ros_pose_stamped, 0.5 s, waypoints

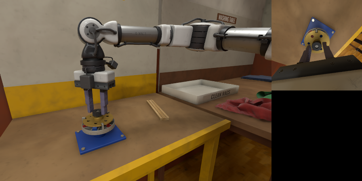R 539 442 99, 1 0 -100, -46 -89 -1, 39. Base. Camera 137 385 265, 95 -16 -26, -17 -99 0
pose: {position: {x: 0.5385, y: 0.4420, z: 0.0989}, orientation: {x: -0.971, y: 0.239, z: -0.003, w: 0.003}}
gripper: {position: 0.0389}
base: {forward: 0.0000, left: 0.0000, turn_left: 0.000}

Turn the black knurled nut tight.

pose: {position: {x: 0.5387, y: 0.4422, z: 0.0986}, orientation: {x: -0.948, y: -0.320, z: -0.002, w: 0.000}}
base: {forward: -0.0001, left: -0.0002, turn_left: 0.000}
